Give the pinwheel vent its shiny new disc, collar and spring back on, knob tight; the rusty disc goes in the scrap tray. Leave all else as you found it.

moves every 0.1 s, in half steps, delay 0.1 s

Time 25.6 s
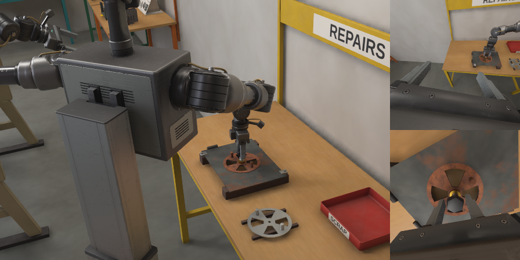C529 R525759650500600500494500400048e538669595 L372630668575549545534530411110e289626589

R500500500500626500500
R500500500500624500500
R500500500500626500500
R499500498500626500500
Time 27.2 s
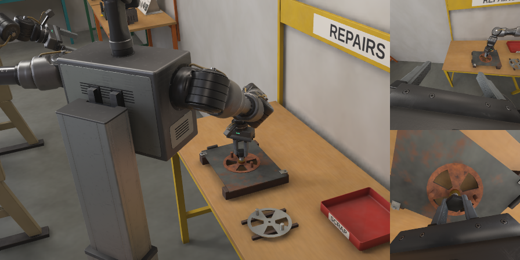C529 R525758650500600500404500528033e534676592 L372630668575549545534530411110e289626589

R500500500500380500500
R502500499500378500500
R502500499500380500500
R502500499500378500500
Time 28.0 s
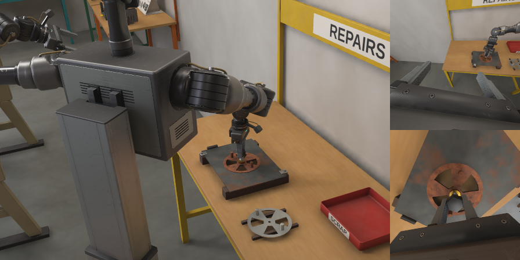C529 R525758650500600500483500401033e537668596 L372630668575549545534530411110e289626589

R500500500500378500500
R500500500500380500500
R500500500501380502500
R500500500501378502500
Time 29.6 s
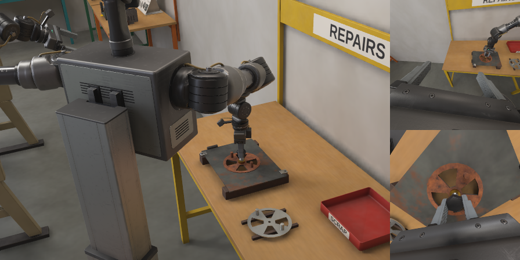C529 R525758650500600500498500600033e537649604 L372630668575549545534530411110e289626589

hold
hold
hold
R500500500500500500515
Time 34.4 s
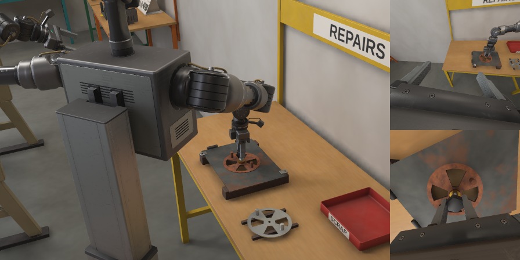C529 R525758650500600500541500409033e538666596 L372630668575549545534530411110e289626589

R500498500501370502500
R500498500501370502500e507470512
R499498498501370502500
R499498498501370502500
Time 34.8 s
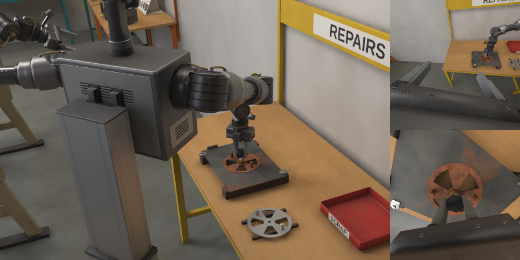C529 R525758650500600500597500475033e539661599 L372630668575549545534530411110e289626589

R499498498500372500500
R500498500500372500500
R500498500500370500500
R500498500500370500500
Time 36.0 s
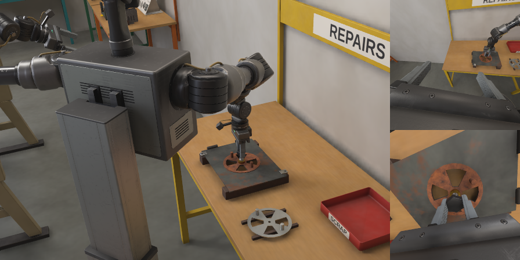C529 R525758650500600500479500598033e536647604 L372630669575549545534530411110e289626589

hold
R502500499500500500515
hold
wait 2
R498500501500526500500
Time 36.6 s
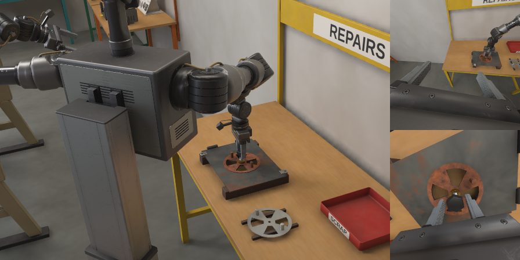C529 R525758650500600500479500598048e536647604 L372630668575549545534530411110e289626589

R498498501500572500500
R500500500500610500500
R502500499500624500500
R500500500500626500500
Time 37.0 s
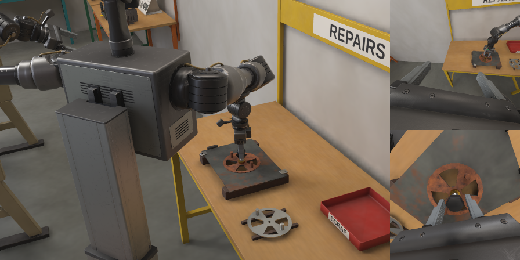C529 R525758650500600500531500595048e538651602 L372630668575549545534530411110e289626589

R500500500500626500500
R499500498500624500500
R500500500500626500500
R500500500500626500500
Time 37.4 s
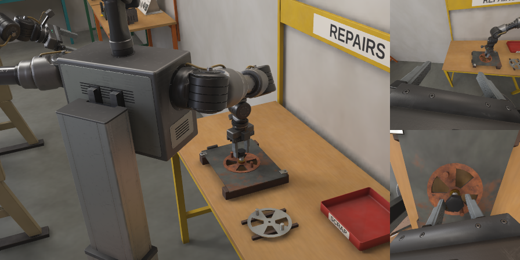C529 R525758650500600500593500537048e539657600 L372630668575549545534530411110e289626589

R502500499500626500500
R500500500500626500500
R500502500500626500500
R500500500500624500500
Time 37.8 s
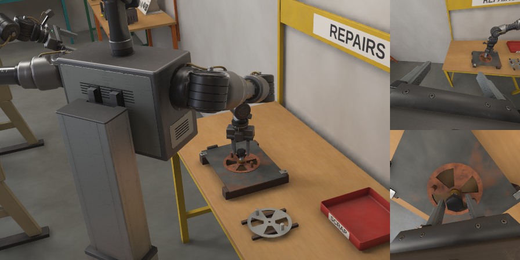C529 R525758650500600500588500452048e539663597 L372630668575549545534530411110e289626589

R500500500500624500500
R500500500500624500500
R500500500500626500500
R500500500500626500500
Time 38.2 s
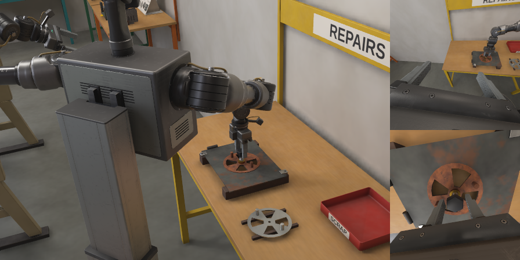C529 R525758650500600500520500402048e538668595 L372630668575549545534530411110e289626589

R500500500500626500500
R499500498498626501500
R500500500500624500500
R500500500500626500500
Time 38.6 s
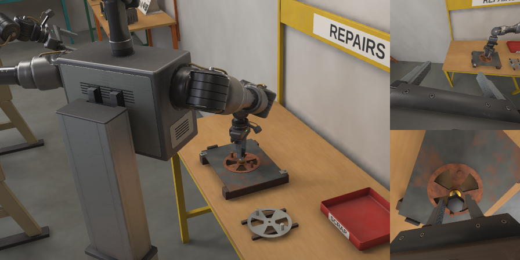C529 R525758650500600500438500421048e537672594 L372630668575549545534530411110e289626589

R500500500500626500500
R500500500500626500500
R500500500500626500500
R500500500500600500460
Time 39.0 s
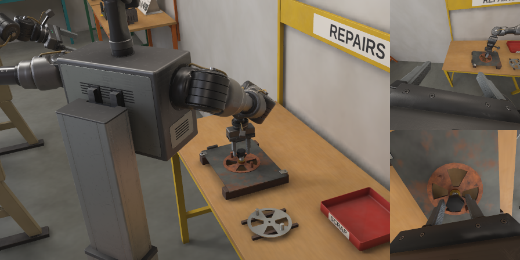C529 R525758650500600500400500497048e535676592 L372630668575549545534530411110e289626589

R500500500500552500460
R502500499500516500460
R502500499500502500460
hold
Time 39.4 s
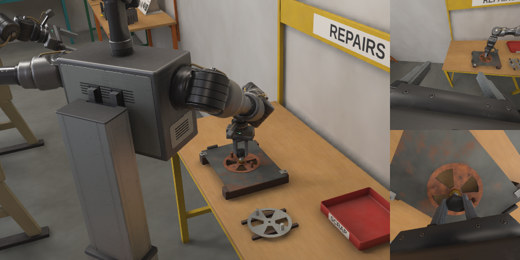C529 R525758650500600500405500531033e535677592 L372630668575549545534530411110e289626589

hold
R500500500500472500500
R500500500500426500500
R500500500500390500500
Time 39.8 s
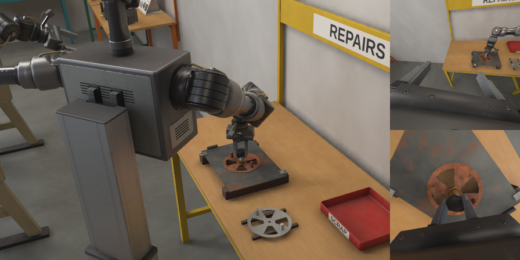C529 R525758650500600500400500510033e535676592 L372630668575549545534530411110e289626589

R500500500500376500500
R500500500500372500500
R500500500500372500500e510474510
R500500500500372500500
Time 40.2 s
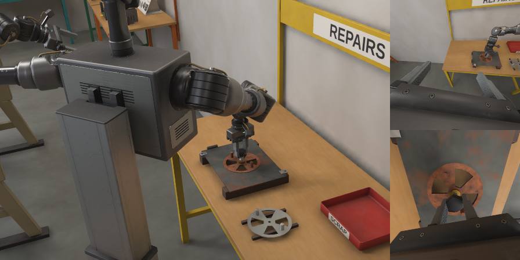C529 R525758650500600500428500430033e537672594 L372630668575549545534530411110e289626589

R500500500500374500500
R500500500500374500500
R500500500500372500500
R500500500500372500500
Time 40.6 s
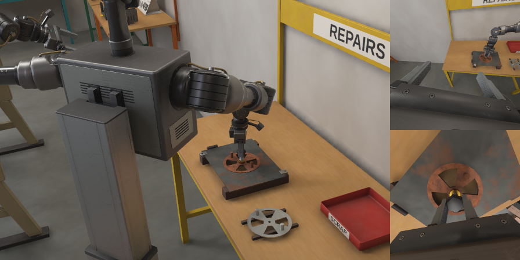C529 R525758650500600500508500400033e538667596 L372630668575549545534530411110e289626589

R500500500500372500500
R500500500500372500500
R500500500500372500500
R500500500501374502500
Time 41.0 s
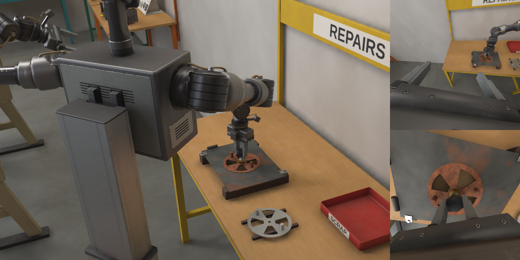C529 R525758650500600500582500443033e538663598 L372630668575549545534530411110e289626589

R500500500501374502500
R500500500500372500500
R500500500500374500500
R500500500500372500500
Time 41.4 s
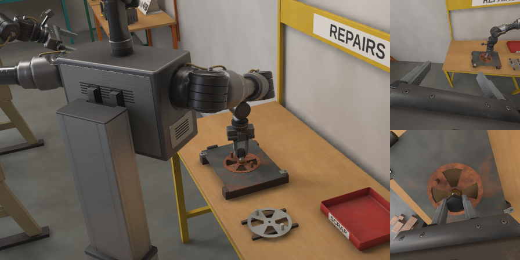C529 R525758650500600500596500527033e539657600 L372630668575549545534530411110e289626589

R500500500500372500500
R500500500500372500500
R500500500500374500500
R500500500500374500500
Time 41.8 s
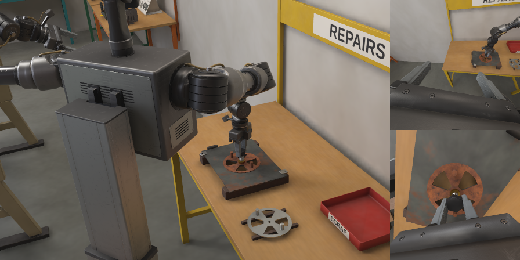C529 R525758650500600500540500592033e538652602 L372630668575549545534530411110e289626589

R500500500500374500500
R500500500500398500500
R500500500500446500500
R500500500500484500500
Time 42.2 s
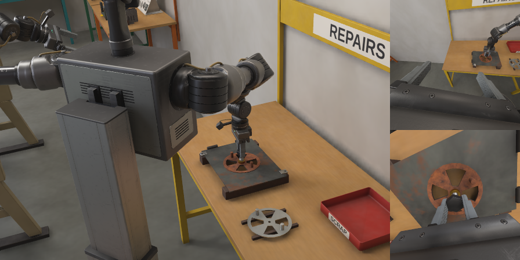C529 R525758650500600500474500597033e536647605 L372630668575549545534530411110e289626589

hold
hold
R500500500500502500515
hold
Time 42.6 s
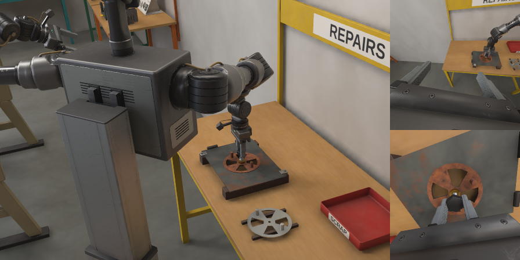C529 R525758650500600500474500596039e536647605 L372630668575549545534530411110e289626589

hold
hold
R502500499500508500500
R502500499500548500500
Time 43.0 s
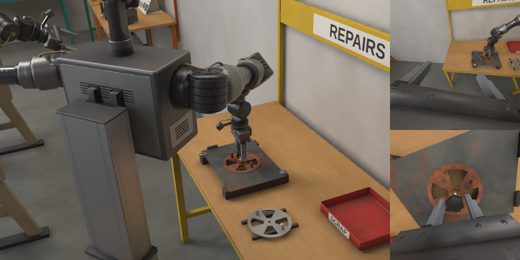C529 R525758650500600500476500597048e536647605 L372630668575549545534530411110e289626589

R500500500500592500500
R500500500500618500500
R500500500500624500500
R502500499500626500500
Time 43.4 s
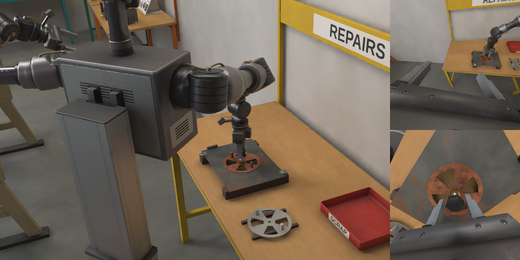C529 R525758650500600500546500589048e538652602 L372630668575549545534530411110e289626589

R502500499500626500500
R499500498500626500500
R499500498500624500500
R500500500500624500500
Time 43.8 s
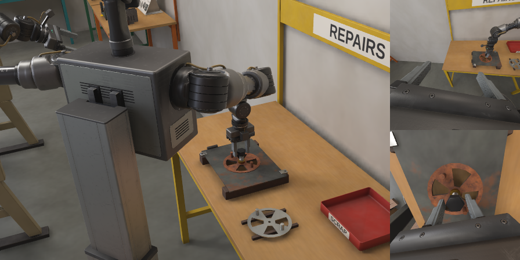C529 R525758650500600500598500522048e539658599 L372630668575549545534530411110e289626589

R502500499500626500500
R500500500500624500500
R500500500500626500500
R500500500500626500500
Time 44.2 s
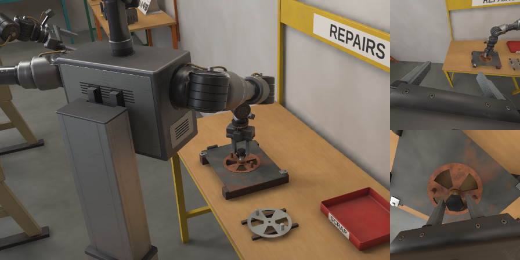C529 R525758650500600500579500439048e539663597 L372630668575549545534530411110e289626589

R500500500500624500500
R500502500500624500500
R500500500500626500500
R500500500500626500500
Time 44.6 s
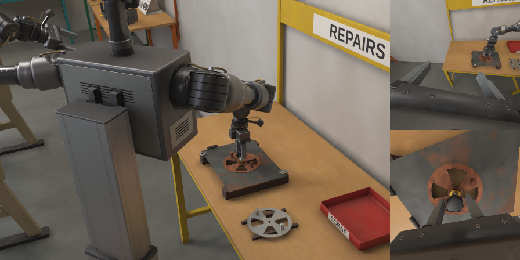C529 R525758650500600500504500400048e538668595 L372630668575549545534530411110e289626589

R500500500498624501500
R500500500498626501500
R500500500500626500500
R500500500499626498500
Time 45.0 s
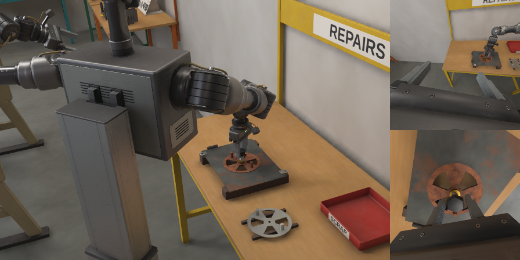C529 R525758650500600500426500432048e537672593 L372630668575549545534530411110e289626589

R500500500500626500500
R500500500500624500500
R500502497500618500460
R500500500500578500460
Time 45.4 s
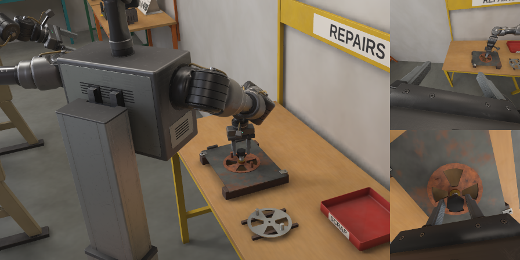C529 R525758650500600500400500502048e535675592 L372630668575549545534530411110e289626589

R502500499500532500460
R501498502500504500463
R500498500500492500500
R500498500500452500500
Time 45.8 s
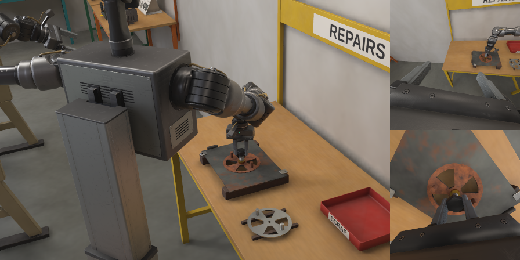C529 R525758650500600500403500524033e535676592 L372630668575549545534530411110e289626589

R500498500500408500500
R500498500500382500500
R500498500500376500500
R500498500500374500500e510474510
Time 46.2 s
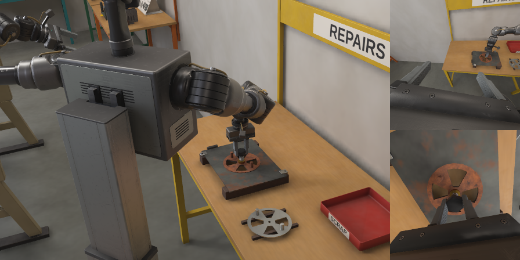C529 R525758650500600500411500454033e536673593 L372630668575549545534530411110e289626589

R500498500500374500500
R500498500500374500500
R500498500500376500500
R500498500500376500500
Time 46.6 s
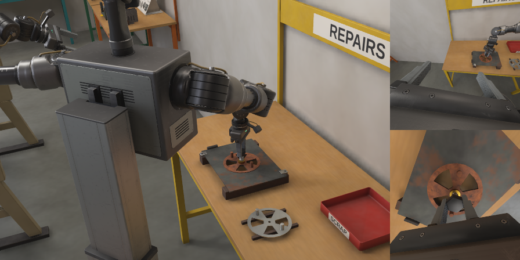C529 R525758650500600500477500403033e537669595 L372630668575549545534530411110e289626589

R500498500501376502500
R500498500501376502500
R500498500500376500500
R500498500501376502500
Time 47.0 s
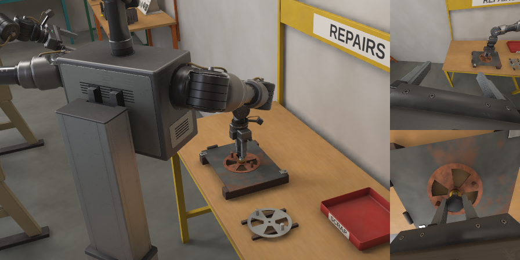C529 R525758650500600500559500419033e538664597 L372630668575549545534530411110e289626589

R500498500501374502500
R499498498500376500500
R499498498500376500500
R499498498501376502500
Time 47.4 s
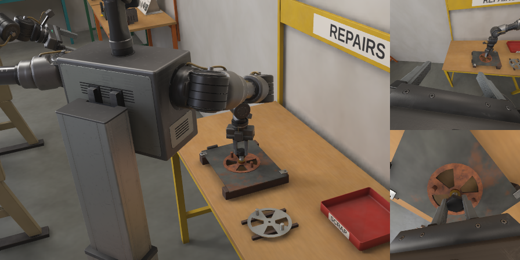C529 R525758650500600500600500493033e539660599 L372630668575549545534530411110e289626589

R499496498501376502500
R500494500500376500500
R502494499500376500500
R502492499500376500500
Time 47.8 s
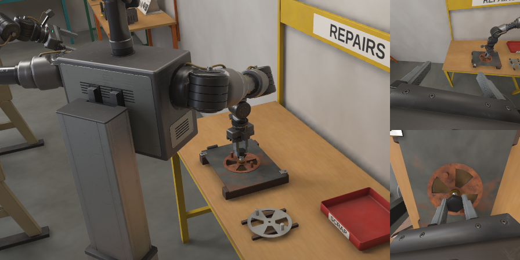C529 R525758650500600500571500571033e539654601 L372630669575549545534530411110e289626589

R502492499500384500500
R500494500500424500500
hold
hold
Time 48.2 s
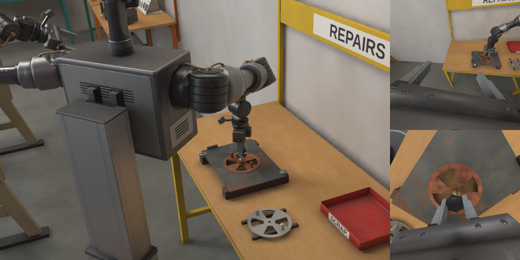C529 R525757650500600500523500597033e538650603 L372630668575549545534530411110e289626589

R502500499500500500500
hold
hold
R500490500 L500500500500500500460
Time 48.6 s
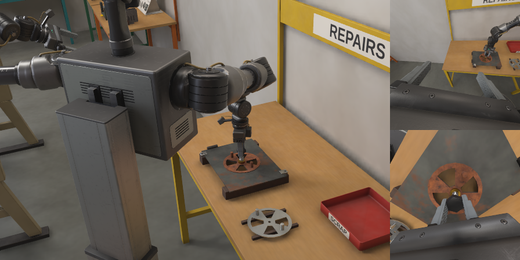C529 R525757650500600500523500597033e538650603 L372630668575549545534530411110e289626589

R500480500500502500500 L500500500500500500460
R506474495500508500500 L500500500500500500460
R517476482500516500500 L502500499500500500460
R537486460500536500500 L502498499500500500469
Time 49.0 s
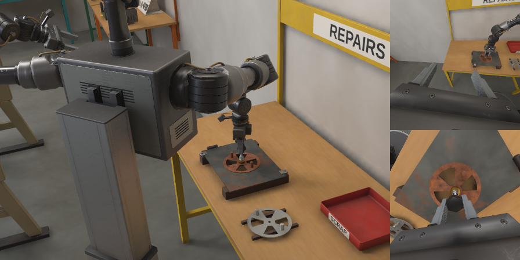C529 R526752649500600500528500596033e542647601 L372630669575549545534530411068e289626589

R558496437498558501500
R574502422498572501500
R579502418500578500500e588502427
R579502416500582500500
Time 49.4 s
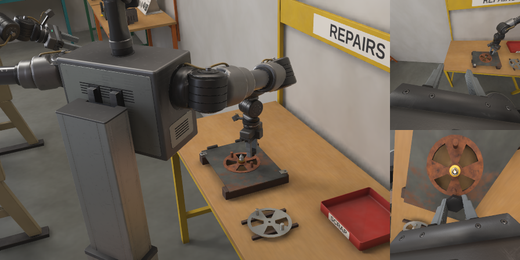C529 R539752635500600500568500574033e559647589 L373630669575549545534530411052e289626590

R576502418500580500500 L499500498
R578502417500580500500
R579502416500580500500
R580504413498582501500
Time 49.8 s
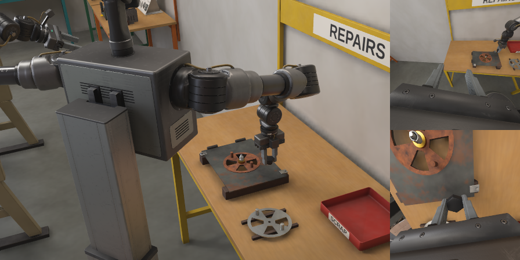C529 R555752618500600500596500526033e573648571 L372630668575549545534530411052e289626589

R578506417498580501500
R571518424500574500500
R559532436500562500500
R541554454499542498500
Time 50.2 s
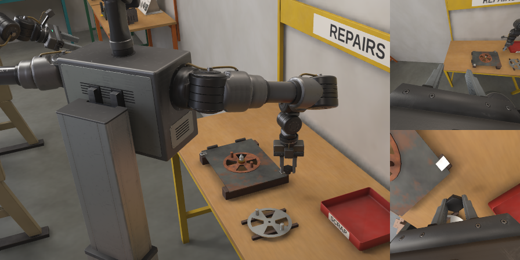C529 R569756602499600500597501476033e581651554 L373630668575549545534530411052e289626589

R525570476499524498500
R510576493
R502572499
R500556500
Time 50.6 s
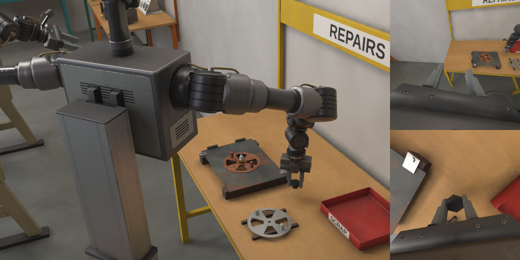C529 R572770599500600499594500465033e578660554 L372630668575549545534530411052e289626589

R499536498
R500516500
hold
hold
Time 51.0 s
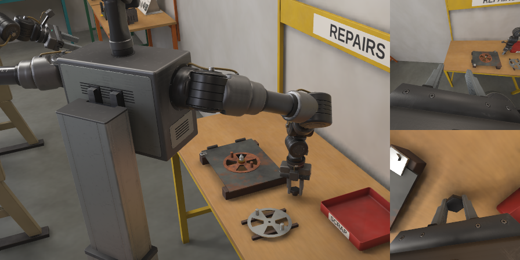C529 R572775599500600500594500466033e576663555 L372630668575549545534530411052e289626589

hold
R500500500
L502500503
L506502508
L510504517498502501500
